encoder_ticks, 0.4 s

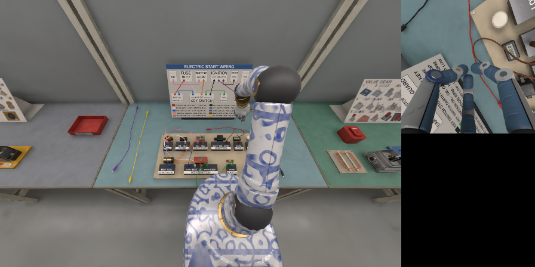R joints 6 33 1 101 -25 37 -105, 570 -110 137, 16 -27 -95, -47 83 -31, 8, tips 0 -8 146, 12 7 147, -12 7 146. Torso joints 576. Base. Head 0 55. Camera 12 151 770, 57 0 -82, 0 -100 0
2113,2428,2055,3200,1758,2470,848,8,0,-8,146,12,7,147,-12,7,146,576,0,0,2048,2048,2674

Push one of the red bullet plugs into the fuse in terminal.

2017,2480,1826,3279,1548,2253,1022,8,0,-9,146,12,7,146,-12,7,146,576,0,0,2048,2048,2674
